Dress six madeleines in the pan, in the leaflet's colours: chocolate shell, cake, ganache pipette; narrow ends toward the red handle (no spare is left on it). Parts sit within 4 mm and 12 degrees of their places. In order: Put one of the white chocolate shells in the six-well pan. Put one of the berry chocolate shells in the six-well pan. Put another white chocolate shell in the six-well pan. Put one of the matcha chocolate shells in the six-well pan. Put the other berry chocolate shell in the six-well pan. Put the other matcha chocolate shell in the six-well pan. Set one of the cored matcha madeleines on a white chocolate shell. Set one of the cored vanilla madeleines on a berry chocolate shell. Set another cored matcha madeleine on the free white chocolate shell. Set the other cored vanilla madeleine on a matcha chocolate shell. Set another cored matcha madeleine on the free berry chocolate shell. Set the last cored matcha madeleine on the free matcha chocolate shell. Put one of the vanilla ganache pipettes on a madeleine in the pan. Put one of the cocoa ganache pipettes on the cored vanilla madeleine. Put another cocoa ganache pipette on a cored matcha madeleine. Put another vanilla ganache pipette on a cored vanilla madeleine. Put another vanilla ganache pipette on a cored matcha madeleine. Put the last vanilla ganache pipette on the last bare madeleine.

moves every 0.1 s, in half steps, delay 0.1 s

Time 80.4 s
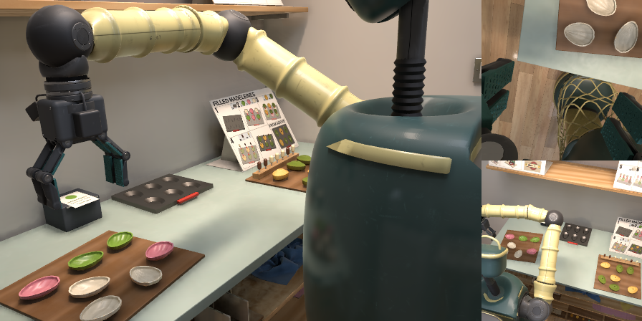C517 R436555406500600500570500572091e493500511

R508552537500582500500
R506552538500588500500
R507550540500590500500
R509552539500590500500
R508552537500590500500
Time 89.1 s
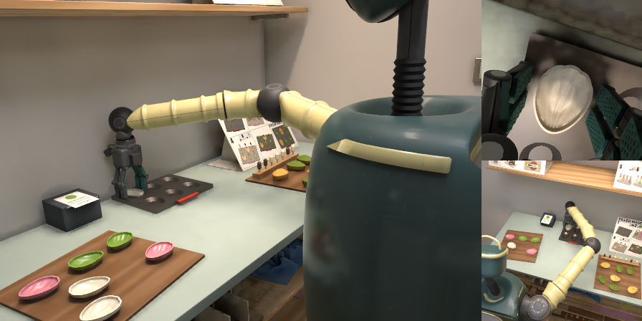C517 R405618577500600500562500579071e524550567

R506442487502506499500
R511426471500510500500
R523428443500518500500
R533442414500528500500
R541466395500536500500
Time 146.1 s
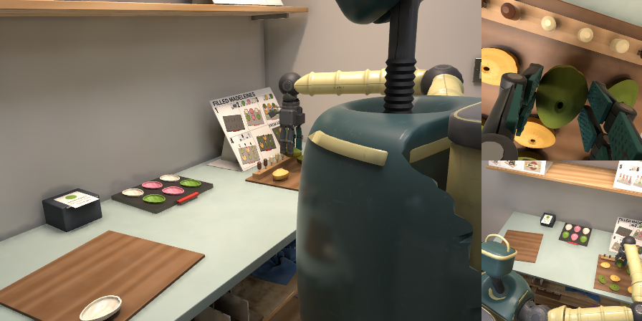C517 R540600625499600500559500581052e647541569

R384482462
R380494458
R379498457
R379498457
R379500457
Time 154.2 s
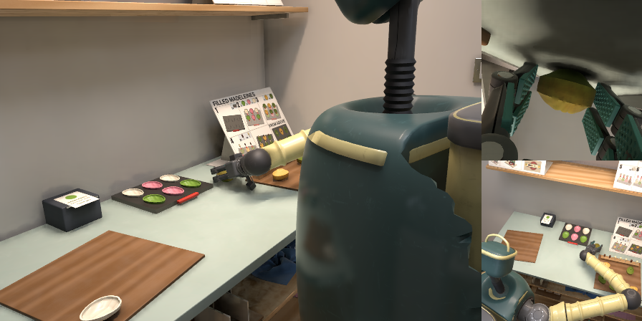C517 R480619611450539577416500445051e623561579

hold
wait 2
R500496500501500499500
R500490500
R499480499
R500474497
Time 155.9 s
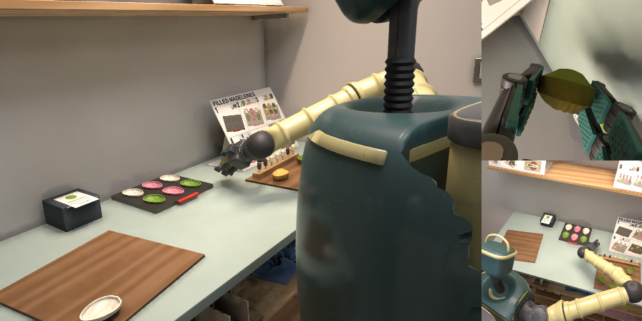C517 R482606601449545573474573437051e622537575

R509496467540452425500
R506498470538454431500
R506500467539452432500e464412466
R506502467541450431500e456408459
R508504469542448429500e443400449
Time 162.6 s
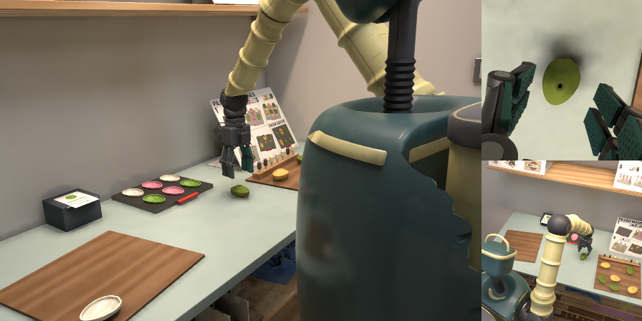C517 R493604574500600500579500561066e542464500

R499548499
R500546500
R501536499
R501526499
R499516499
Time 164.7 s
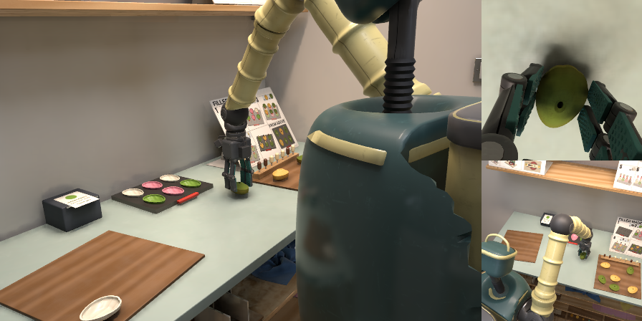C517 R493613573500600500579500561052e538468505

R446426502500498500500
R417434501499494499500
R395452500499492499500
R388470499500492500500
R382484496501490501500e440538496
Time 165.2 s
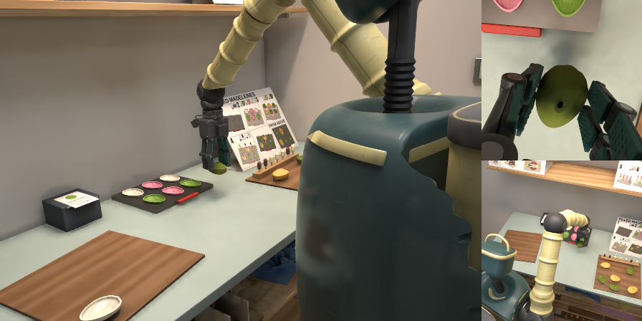C517 R473596574501600500577500564052e535467498

R380496496500490503500e451542517
R380502502499490501500e461548538
R381504512499490501500e454558537
R380508513500490503500e457566545
R379512512501490501500e456574547
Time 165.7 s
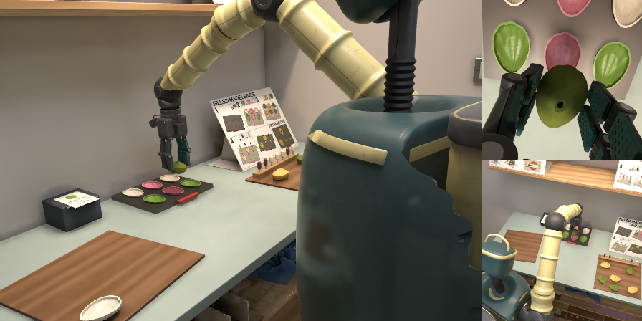C517 R440595575501600499570500571052e521480503

R384514515501490501500e446582537
R389516513500490503500e443586528
R403518510500492503500e459584535
R424516508501494501500e471574533
R451512508503496503500
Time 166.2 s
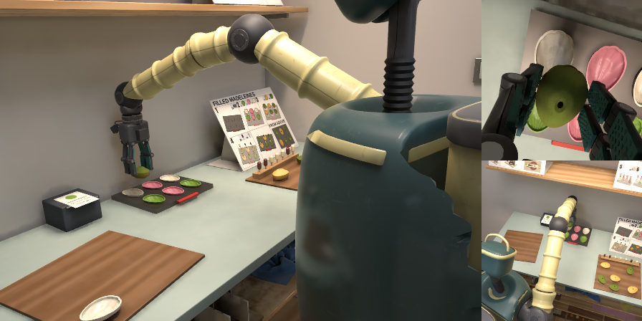C517 R411599577501600499564500577052e507502513

R470506505500496503500
R487502499
R497502500
hold
hold
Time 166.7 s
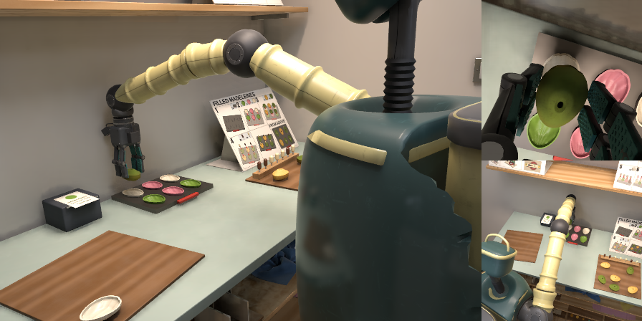C517 R405600578500600499562500578052e503511516

R499520499
R498542496
R498550496
R500546497
R500536500501500501500
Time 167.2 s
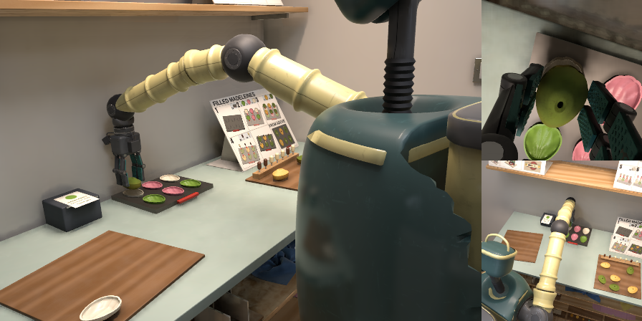C517 R405609578500600499562500578052e502514517

R500526500
R500518500
R501512499
R501506499
R500502500500500500515
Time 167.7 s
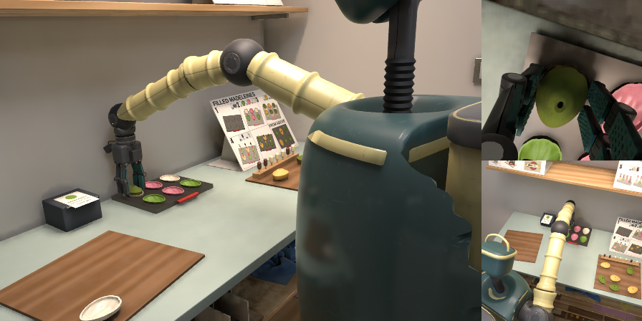C517 R405615578500600500562500578052e501516518

hold
hold
hold
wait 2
R500488500
R501472499
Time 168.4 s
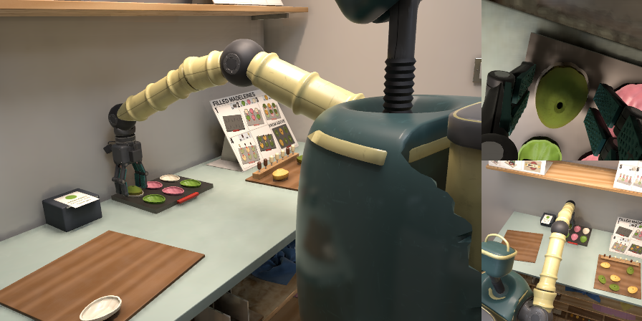C517 R405615578500600500562500578067e501516518

R508448500500502500500
R521434504500506500500
R553438511500512500500
R583452517500520500500
R604470521500528500500
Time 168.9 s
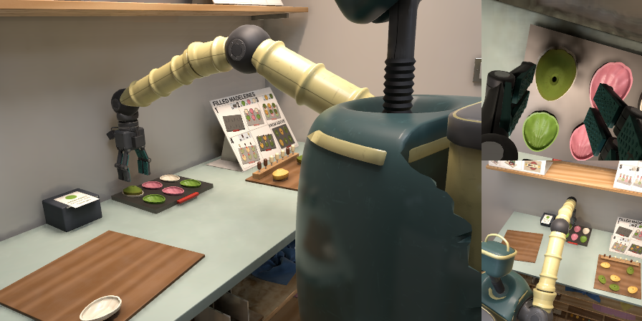C517 R408604578499600500565500576067e506506516

R614484522499532499500
R618494524499536499500
R618498524499536499500
R620498525500536497500
R620498525500538497500
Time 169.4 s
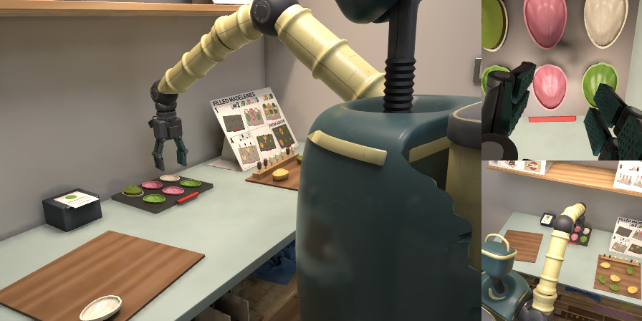C517 R441598585499600500585501552067e522486515

R618500524499538499500
R618500524500536500500
R618498524501536499500
R618498524500536497500
R618498524500536497500
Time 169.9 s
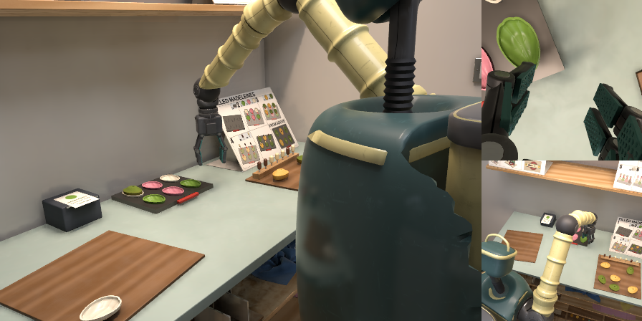C517 R474598592499600500598501519067e536474513

R620500525499538499500
R618498524499538499500
R615498524501536499500
R614502522501536499500
R610506521500536497500
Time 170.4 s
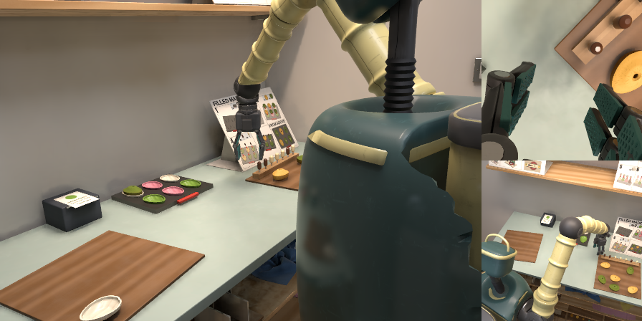C517 R506598599499600500599501484067e549467513

R594512520499532499500
R571518515500528500500
R548516510501520499500
R527512503500512497500
R510506501
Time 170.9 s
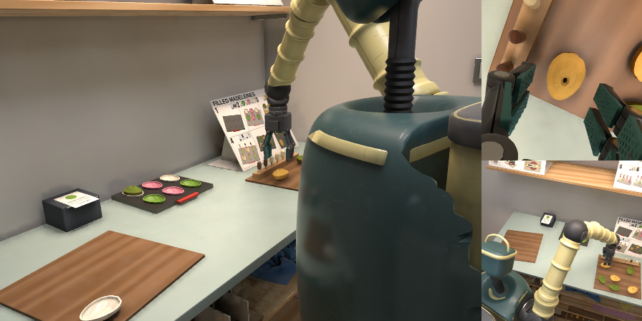C517 R529602603499600500590501457067e555465516

hold
hold
hold
R499514501
R496532504500502500500
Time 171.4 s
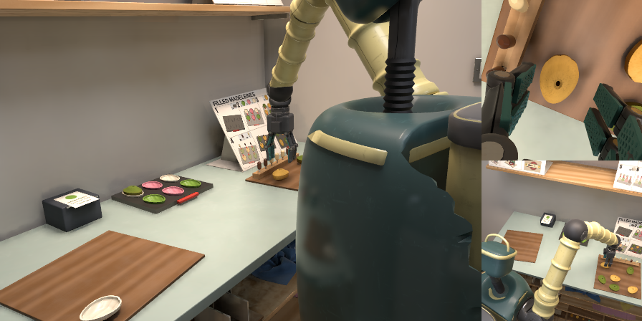C517 R531603604500600500589500455067e555466516

R496544504
R497546503
R499536499
R500526497
R500514500
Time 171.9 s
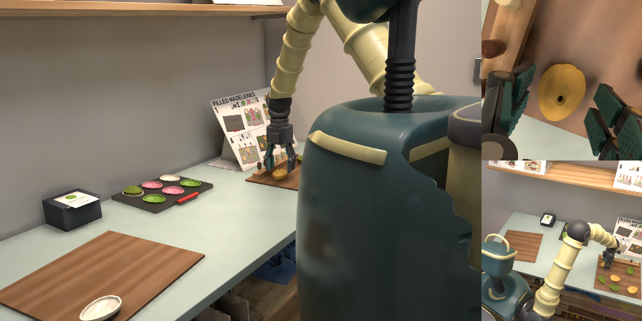C517 R530613604500600499589500454067e552471522

R500508500
hold
hold
R500500500500502500482
hold
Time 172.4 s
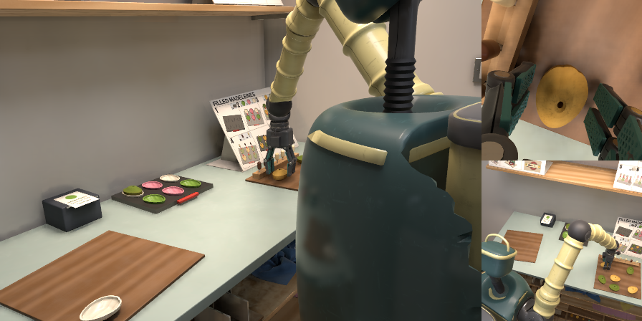C517 R530615605500600500589500454067e552472523

hold
R499500499
hold
hold
R500500500500500500496
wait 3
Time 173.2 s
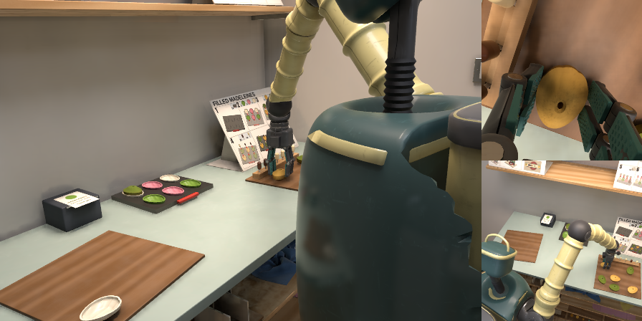C517 R530616605500600499589500453052e552472523

hold
R500488500
R499472499
R491446497503498500500
R479428496501494499500
R449426493500486500500
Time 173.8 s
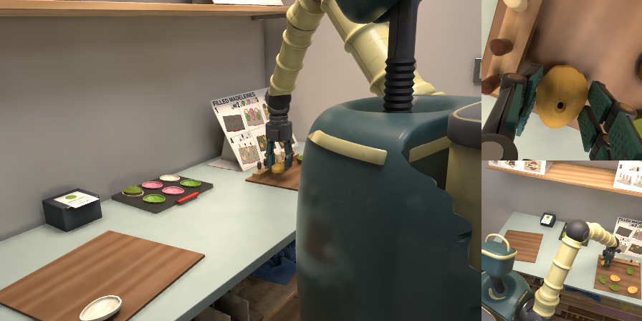C517 R529607605500600501589500454052e553469520

R418438491500478500500
R398458489499468499500
R386474486499462499500
R382490482499460501500
R383498481500460503500
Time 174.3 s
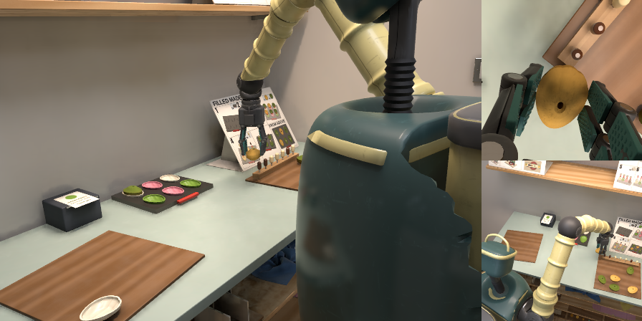C517 R504595601501600500598499480052e547467512

R384500483500458503500
R382500485500458500500
R382500488500460500500
R382502491500458503500
R384502492500458503500
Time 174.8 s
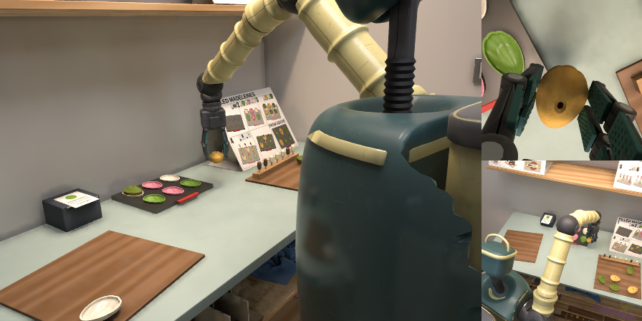C517 R471595597501600500598499520052e535475514

R382502493500458503500
R381506492501460501500
R382510493501460501500
R384512492499458501500
R392516495499460501500
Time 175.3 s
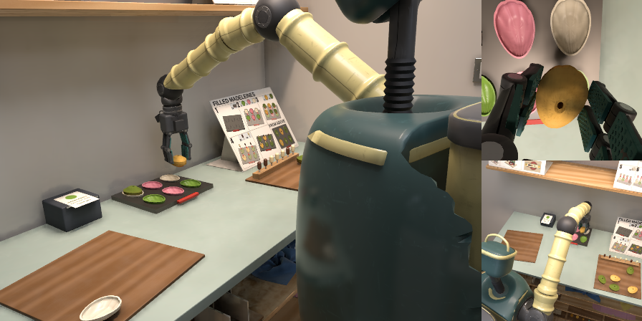C517 R442596595501600500585499553052e522490520

R405518496500462503500
R425516495501468501500
R450510497501478501500
R472506498500488503500
R489502500500494503500
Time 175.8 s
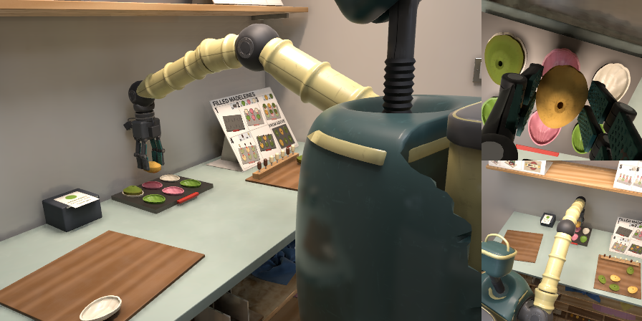C517 R418600594500600500563500577052e510508524

hold
hold
R500520500
R500542500
R500552500
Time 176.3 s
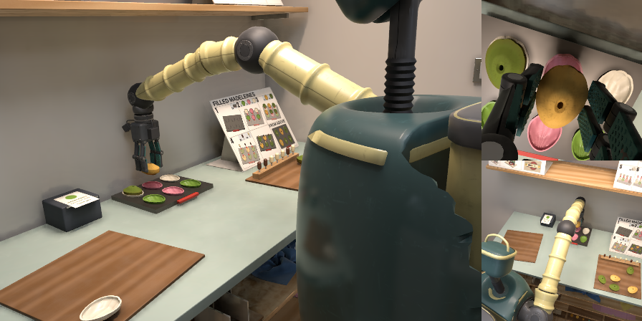C517 R418603594500600500562500579052e510510524

R501546499
R500538497
R499528499
R500518500
R500510500
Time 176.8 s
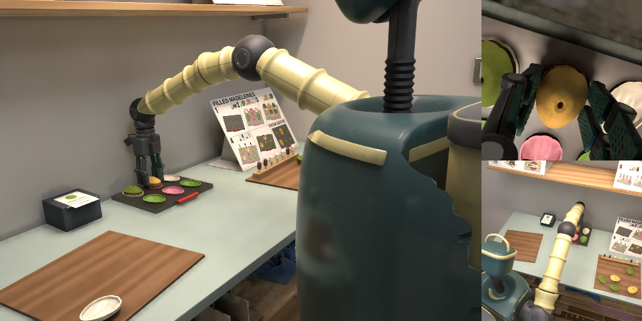C517 R417614594500600500562500578052e508514526

R500504500
R500504500500500500515
hold
hold
hold
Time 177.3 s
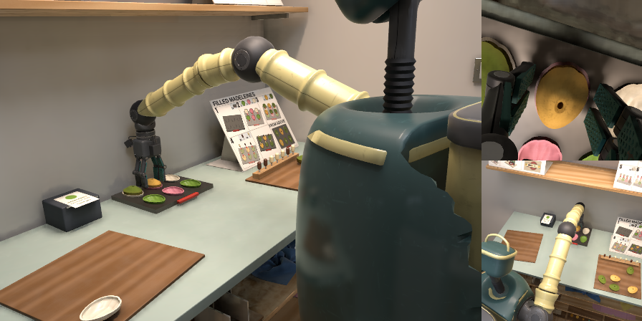C517 R418615594500600500562500578067e508515526

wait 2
R501484499
R501468499
R510446498500498500500
R527432498
R562438495500494500500
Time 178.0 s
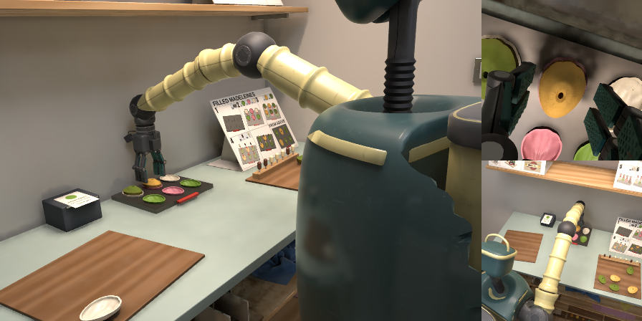C517 R418609594500600500561500579067e509511525

R596452492500490500500
R616472491499486499500
R623486489500484497500
R626498489500482497500
R628498489499482499500
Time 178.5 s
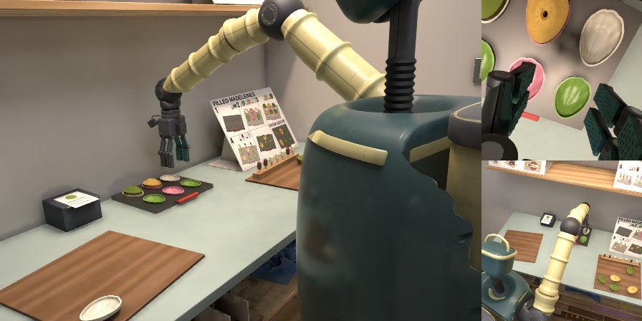C517 R444598592500600501553500585067e528488523

R628498489499482499500
R628500489499482499500
R626500489499484499500
R627498491499482499500
R627498491500482497500
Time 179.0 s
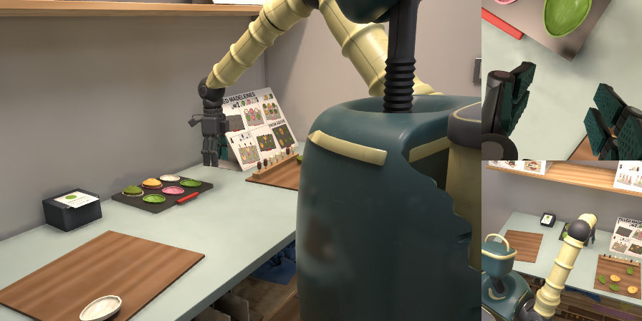C517 R478598589499600500538500592067e553472523

R628500489500482497500
R626500487499484499500
R627498488499484499500
R627498491500482497500
R624500491500482497500
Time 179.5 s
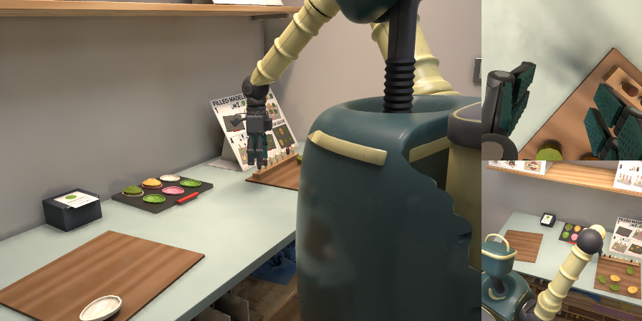C517 R513598586499600500523500597067e580462523

R624502491499482499500
R621504491499484499500e602494491
R606512493500484497500e586498493
R580518493501486499500
R551518496500490497500
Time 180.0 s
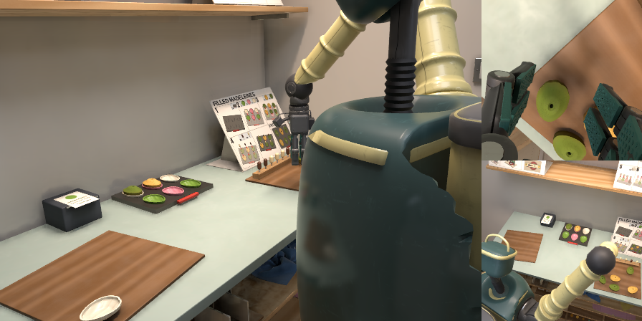C517 R546599583499600500506500600067e608460521

R532514498500494497500
R514506500
hold
hold
hold
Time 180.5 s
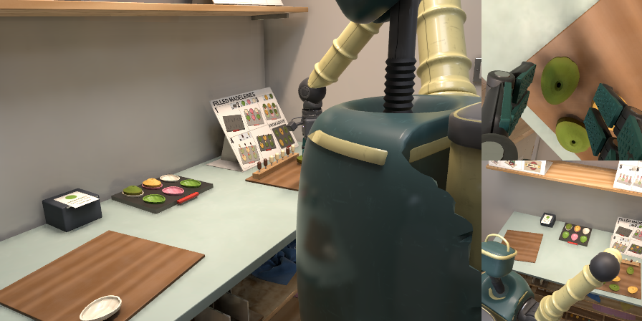C517 R554602583500600500501500600067e614460521

R500518497
R501536496
R500546497
R499546499
R500536497
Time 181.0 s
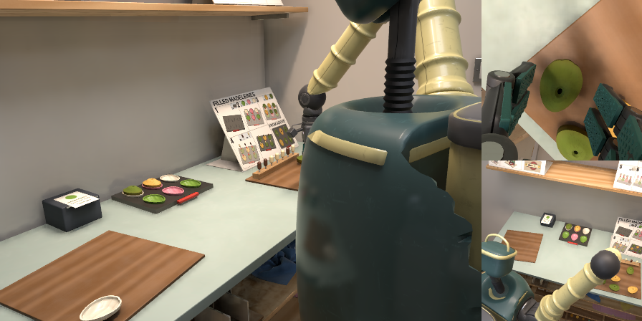C517 R554609583500600500501500600067e610462524

R500526497
R499516499
R499508499
hold
hold
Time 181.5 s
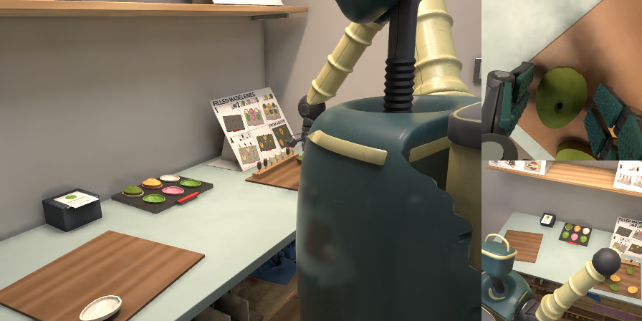C517 R554616582500600500501500600067e607465528

R500500500500500500482
hold
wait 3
R499500499500500500496
hold
hold
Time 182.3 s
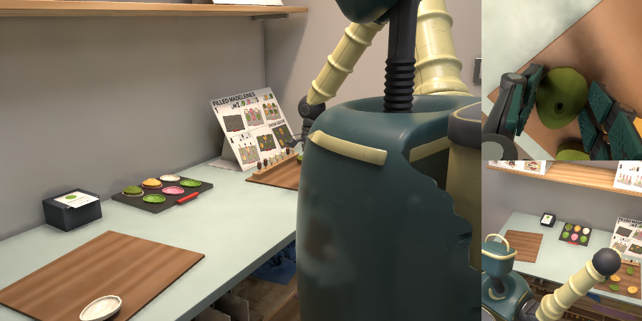C517 R554616582500600500501500600052e607465528

R501488499
R500472500
R492446500500502500500
R477428503500504500500
R448426511500506500500
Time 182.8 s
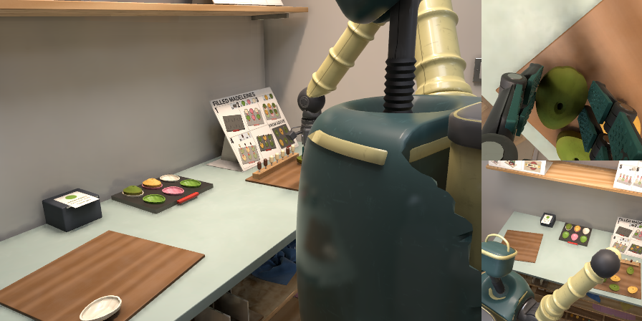C517 R553607583500600500502500600052e609462524

R418440519500508500500
R397460524499512499500
R389474527500516500500
R386488527501518501500
R385496526501518501500
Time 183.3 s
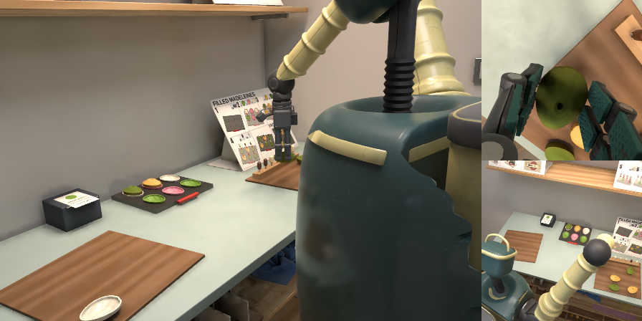C517 R528595588501600500513500599052e596460522

R382500529501518501500
R383500530500518503500
R385500529500518503500
R385502529501516501500
R383502530501516501500
